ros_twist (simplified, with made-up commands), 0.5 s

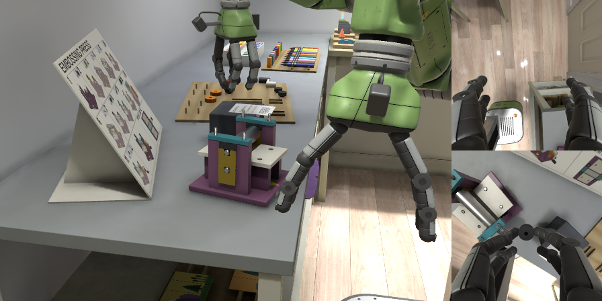R 481 112 977, -1 -1 -100, 63 -77 0, 21, tips 18 -19 147, 18 19 147, -18 25 147, -18 -25 147. L 245 629 969, 8 23 -97, 100 -7 7, 126, tips 18 74 147, 18 -74 147, -18 -74 147, -18 74 147. Base. Camera 276 1134 1229, 20 -91 -36, -98 -22 0

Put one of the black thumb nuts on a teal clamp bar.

right_twist: {linear: {x: -0.003, y: 0.177, z: -0.010}, angular: {x: -0.01, y: 0.01, z: 0.71}}
right_gripper: {position: 0.007}
right_thumb: {thumb_x: 0.000, thumb_y: 0.000, thumb_z: 0.000}
right_index: {index_x: 0.000, index_y: 0.000, index_z: 0.000}
right_middle: {middle_x: 0.000, middle_y: 0.000, middle_z: 0.000}
right_ring: {ring_x: 0.000, ring_y: 0.000, ring_z: 0.000}
left_twist: {linear: {x: 0.000, y: 0.000, z: 0.000}, angular: {x: 0.00, y: 0.00, z: 0.00}}
left_gripper: {position: 0.126}
left_thumb: {thumb_x: 0.000, thumb_y: 0.000, thumb_z: 0.000}
left_index: {index_x: 0.000, index_y: 0.000, index_z: 0.000}
left_middle: {middle_x: 0.000, middle_y: 0.000, middle_z: 0.000}
left_ring: {ring_x: 0.000, ring_y: 0.000, ring_z: 0.000}
cmd_vel: {linear: {x: 0.000, y: 0.000}, angular: {z: 0.000}}
